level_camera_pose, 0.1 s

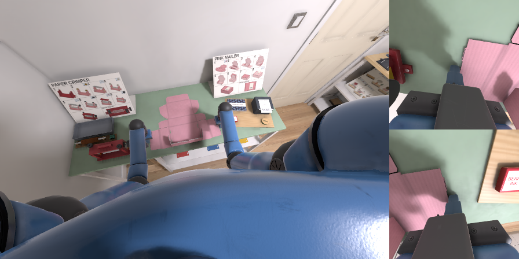R 187 856 442, 6 100 1, 97 -6 23, 0. L -322 856 324, -5 100 -1, 97 5 23, 0. Base. Camera 1669, 0 90 43, 100 0 0
R547714361506600501597494523000 L419714331495600499597505523000 B500500500

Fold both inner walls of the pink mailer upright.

R545715360505600501597495523000 L421715332495600499597505523000
